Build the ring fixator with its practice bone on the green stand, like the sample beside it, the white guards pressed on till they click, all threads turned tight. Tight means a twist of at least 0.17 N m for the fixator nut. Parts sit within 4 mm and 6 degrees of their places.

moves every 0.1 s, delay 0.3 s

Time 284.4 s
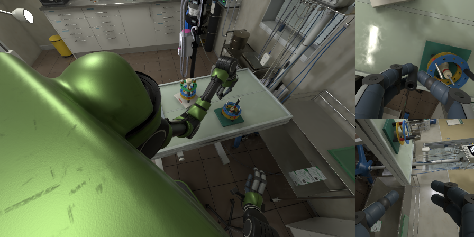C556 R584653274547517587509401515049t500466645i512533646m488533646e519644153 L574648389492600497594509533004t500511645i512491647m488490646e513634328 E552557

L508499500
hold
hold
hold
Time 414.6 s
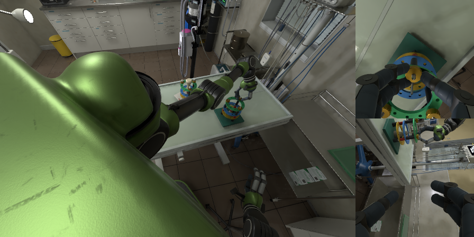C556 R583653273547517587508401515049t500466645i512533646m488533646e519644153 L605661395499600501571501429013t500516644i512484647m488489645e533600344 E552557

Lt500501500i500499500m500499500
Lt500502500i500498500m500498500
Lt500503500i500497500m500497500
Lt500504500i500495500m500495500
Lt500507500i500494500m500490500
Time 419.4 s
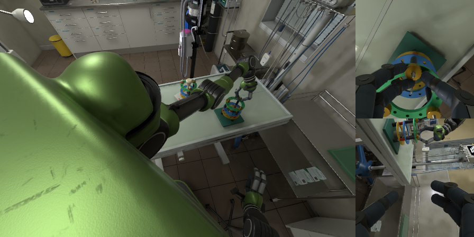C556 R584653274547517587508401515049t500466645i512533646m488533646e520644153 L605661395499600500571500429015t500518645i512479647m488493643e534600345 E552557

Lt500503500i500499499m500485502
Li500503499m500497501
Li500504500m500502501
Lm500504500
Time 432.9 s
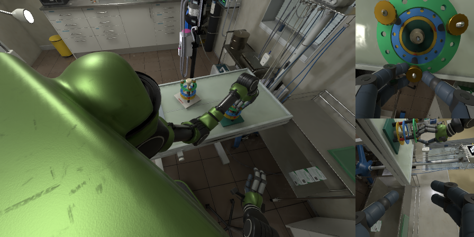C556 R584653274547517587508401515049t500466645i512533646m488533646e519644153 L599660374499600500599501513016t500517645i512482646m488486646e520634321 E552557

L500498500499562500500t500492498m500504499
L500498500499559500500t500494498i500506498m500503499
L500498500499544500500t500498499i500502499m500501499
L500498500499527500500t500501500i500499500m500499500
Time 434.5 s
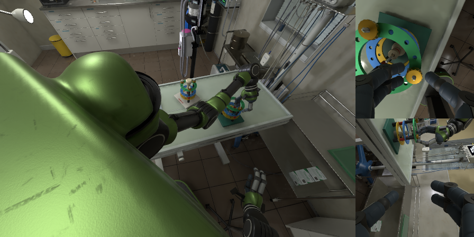C556 R583653273547517587509401515049t500466645i512533646m488533646e519644153 L599660374500600500555501416032t500525645i512476646m488476646e527623330 E552557

L499499499501438499500t500496500i500504500m500504500
L499499498501438499500t500495500i500505500
L500499498501442500500m500504500
L500499499500457499500t500495500i500505500m500504500
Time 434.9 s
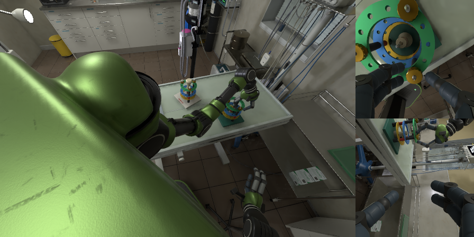C556 R583653273547517587508401515049t500466645i512533646m488533646e519644153 L599660374499600500596501474032t500525645i512476646m488476646e521632323 E552557

L500499499500474499500t500495500i500505500m500504500
Lt500495500i500505500m500504500
L499500499500500500500t500501500i500505500m500504500
L499500499500520501500t500501500i500500499m500504500
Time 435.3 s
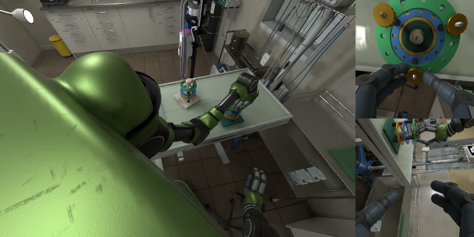C556 R583653274547517587509401515049t500466645i512533646m488533646e519644153 L599660374500600500593500536021t500519645i512482647m488481646e520636318 E552557

L499500499500541501500i500499499m500505500
L499500499500555500500t500497499i500502499m500499500
L499499500500560499500t500493498i500505499m500500499
L499499500500562499500t500489496i500508498m500502498
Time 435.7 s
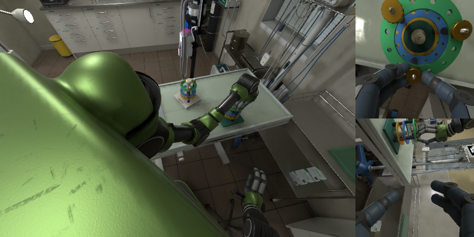C556 R584653274547517587508401515049t500466645i512533646m488533646e519644153 L599660374500600500596500529018t500519646i512484647m488485646e520635319 E552557

L499498500500562499500i500509498m500505498
L499498499499562500500
L499498499499559500500t500494498i500506498m500504499
L499498499499544500500t500498500i500502500m500501500
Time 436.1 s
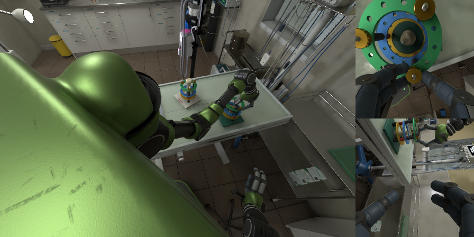C556 R583653274547517587509401515049t500466645i512533646m488533646e519644153 L599660374499600501595501468016t500517645i512484647m488485646e522631324 E552557

L500498499499526499500t500501500i500499500m500499500
L499498499500511500500t500502500i500497500m500498500
L499498499500500500500t500503500i500496500m500496500
L499499500500480500500t500504500i500495500m500495500
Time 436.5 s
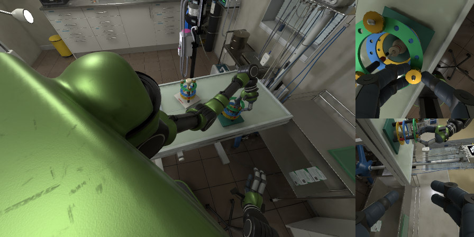C556 R583653273547517587509401515049t500466645i512533646m488533646e519644153 L599660373500600500552501414015t500517645i512485647m488485646e527622331 E552557

L500500500500459500500t500506500i500494500m500494500
L499500500500445500500
L499499499500439500500
L499499499501439499500m500498501
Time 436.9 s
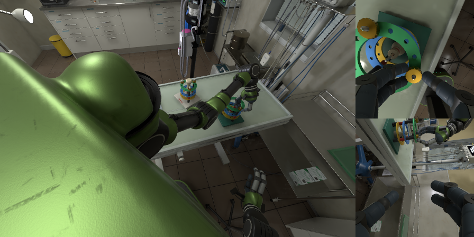C556 R583653273547517587509401515049t500466645i512533646m488533646e519644153 L599660374500600500555500416024t500521645i512480647m488481646e526623330 E552557

L500499499501438499500t500496500i500505500m500503501
L500499499501439499500t500495500m500504500
L500499498500442499500i500506500m500505500
L500499499500457499500t500495500i500506500m500506500
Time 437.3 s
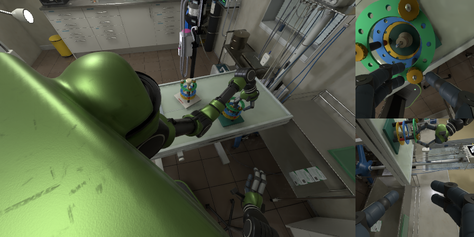C556 R583653273547517587508401515049t500466645i512533646m488533646e519644153 L599660374499600500594501465031t500525645i512477647m488477646e522631325 E552557

L500499499500474500500t500495500i500506500m500505500
L499499499500489500500t500495500i500506500m500505500
L499500499500499500500t500499500i500501500m500506500
L499500499500520500500t500498499i500503499m500502499
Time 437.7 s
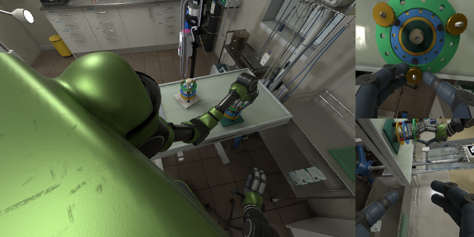C556 R583653274547517587509401515049t500466645i512533646m488533646e519644153 L599660374500600500593500536019t500519645i512483647m488482647e520636318 E552557

L499500499500541501500t500494497i500505497m500504498
L499500499500556500500t500491497i500507497m500504498
L499499500500561500500t500492498i500506498
L499499499500561499500t500493498
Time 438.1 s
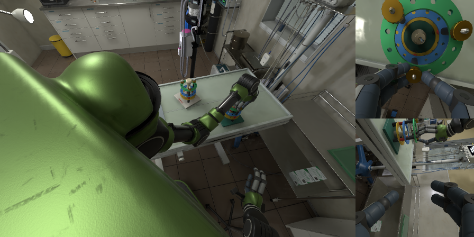C556 R584653274547517587508401515049t500466645i512533646m488533646e519644153 L599660374500600500596500530016t500518646i512485647m488485647e520635319 E552557

L499499500500561499500i500506498
L499499499499562499500t500492497i500507497m500505498
L499499500499559500500t500494498i500506498m500504499
L499499499499544500500t500498499i500502499m500501499
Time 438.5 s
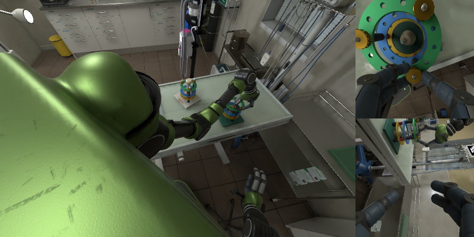C556 R583653274547517587509401515049t500466645i512533646m488533646e519644153 L599660374499600501595501467015t500517645i512485647m488485647e522631324 E552557

L500498499499526500500t500501500i500499500m500499500
L499498499500511500500t500502500i500497500m500498500
L499498500500500500500t500503500i500497500m500496500
L499499500501480500500t500504500i500496500m500495500
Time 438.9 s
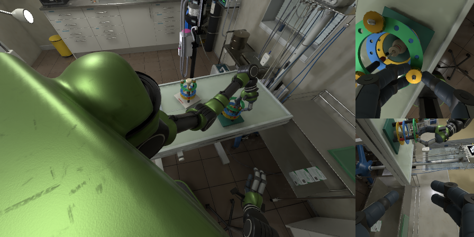C556 R583653273547517587509401515049t500466645i512533646m488533646e519644153 L599660373500600500548500413016t500518645i512485647m488485646e528621332 E552557

L499500500500459500500t500507500i500493500m500492500
L499500499500445500500t500505500m500494500
L499499499500439499500t500503500
L500499499501439499500
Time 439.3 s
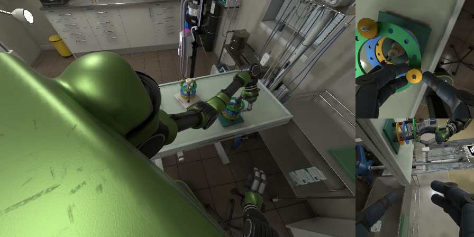C556 R583653273547517587509401515049t500466645i512533646m488533646e519644153 L599660374500600501555501416023t500521645i512481647m488481647e526623330 E552557

L500499499501438499500t500496500i500505500m500504500
L500499499500439500500t500495500m500505500
L500499499500442499500t500495500
L500499499500457499500t500495500i500506500m500505500
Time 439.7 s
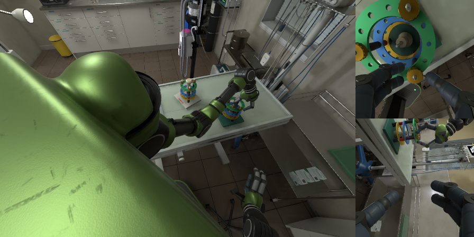C556 R583653273547517587508401515049t500466645i512533646m488533646e519644153 L599660374499600500597501474032t500525645i512476647m488476647e521633323 E552557

L500499499501474499500t500495500i500506500m500505500
Lt500495500m500505500
L499500499500499500500t500499500i500506500m500505500
L499500499500520501500t500497499i500503499m500502499
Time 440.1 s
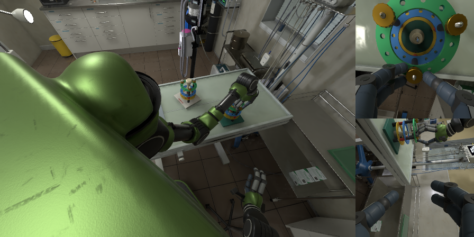C556 R583653274547517587509401515049t500466645i512533646m488533646e519644153 L599660374500600500593500536020t500519645i512482647m488482647e520636318 E552557

L499500499500541501500t500494497i500505497m500504498
L499500499500556500500t500490496i500506497m500505498
L499499499500560500500m500505498
L499499499499561499500
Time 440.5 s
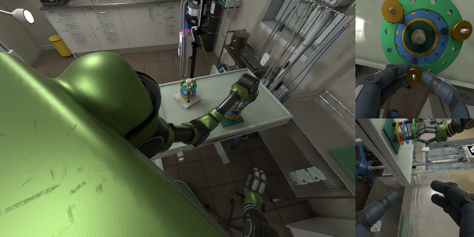C556 R584653274547517587508401515049t500466645i512533646m488533646e519644153 L600660374500600500596500530017t500518646i512485647m488484647e520635319 E552557

L499499499499562500500t500492497
L499499500499562500500
L499498500499559500500t500494498i500505498m500504499
L499498500499544499500t500498500i500502500m500501500
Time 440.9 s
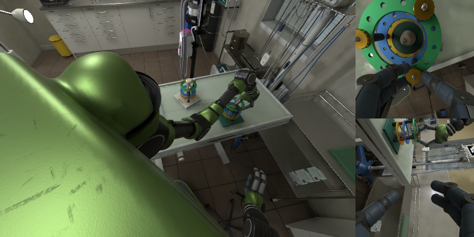C556 R583653274547517587509401515049t500466645i512533646m488533646e519644153 L599660373499600501591501459015t500517645i512485646m488485646e523629326 E552557

L499498499499526499500t500501500i500499500m500499500
L499499499500511499500t500502500i500498500m500498500
Lt500503500i500497500m500497500
Lt500504500i500496500m500496500
